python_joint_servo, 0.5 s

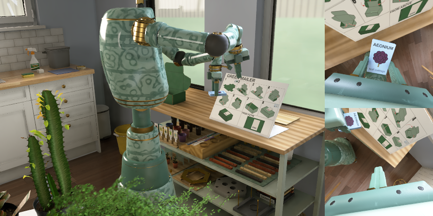R joints 81 41 -81 106 105 -101 9, 479 -161 340, 20 10 -97, 98 -6 20, 0. L joints 48 11 -60 91 93 -131 106, 417 31 208, 0 0 -100, -6 -100 0, 55. Torso joints 491. Base. Camera -60 -1618 677, 10 95 -31, 99 -12 -4
right.servo_j([1.418, 0.707, -1.421, 1.847, 1.841, -1.763, 0.158])
right.gripper.move(0.000)
left.servo_j([0.830, 0.197, -1.054, 1.590, 1.629, -2.287, 1.854])
left.gripper.move(0.055)
torso.move(0.491)
base.move(0.000, 0.000, 0.000)

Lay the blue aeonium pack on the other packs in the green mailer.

right.servo_j([1.422, 0.700, -1.424, 1.847, 1.843, -1.767, 0.166])
right.gripper.move(0.001)
left.servo_j([0.827, 0.203, -1.052, 1.598, 1.631, -2.286, 1.853])
left.gripper.move(0.053)
base.move(-0.011, 0.082, 0.189)
